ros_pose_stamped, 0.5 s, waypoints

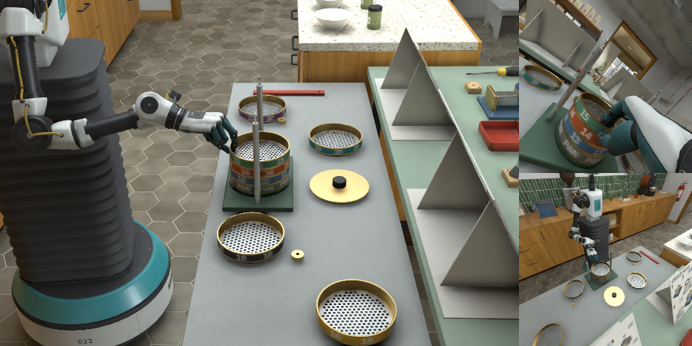R 516 -389 112, 53 -15 -83, 79 -25 55, 2, tips 15 37 124, 24 54 125, 8 54 125, -10 43 56, -22 41 51. Base. Camera 471 -1723 878, 7 84 -54, 99 -10 -2
pose: {position: {x: 0.5156, y: -0.3887, z: 0.1124}, orientation: {x: 0.772, y: 0.567, z: 0.176, w: 0.228}}
gripper: {position: 0.0022}
thumb: {thumb_x: 0.0152, thumb_y: 0.0368, thumb_z: 0.1237}
index: {index_x: 0.0237, index_y: 0.0542, index_z: 0.1252}
middle: {middle_x: 0.0075, middle_y: 0.0539, middle_z: 0.1252}
ring: {ring_x: -0.0101, ring_y: 0.0426, ring_z: 0.0557}
little: {little_x: -0.0216, little_y: 0.0414, little_z: 0.0511}
base: {forward: 0.0000, left: 0.0000, turn_left: 0.000}

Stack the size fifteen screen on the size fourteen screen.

pose: {position: {x: 0.5153, y: -0.3884, z: 0.1138}, orientation: {x: 0.771, y: 0.566, z: 0.177, w: 0.230}}
gripper: {position: 0.0230}
thumb: {thumb_x: 0.0150, thumb_y: 0.0281, thumb_z: 0.1238}
index: {index_x: 0.0236, index_y: 0.0651, index_z: 0.1249}
middle: {middle_x: 0.0066, middle_y: 0.0650, middle_z: 0.1251}
ring: {ring_x: -0.0101, ring_y: 0.0406, ring_z: 0.0617}
little: {little_x: -0.0217, little_y: 0.0392, little_z: 0.0564}
base: {forward: 0.0001, left: 0.0001, turn_left: 0.000}
